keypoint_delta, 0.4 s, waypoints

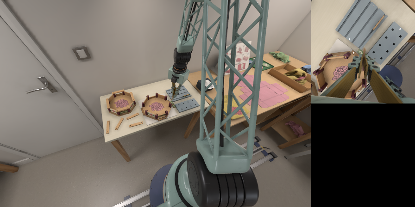R 155 680 646, 1 100 2, 78 1 -62, 5. Camera 807, 0 78 63, 100 0 0

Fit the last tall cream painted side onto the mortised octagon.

R458498428498499489495499502
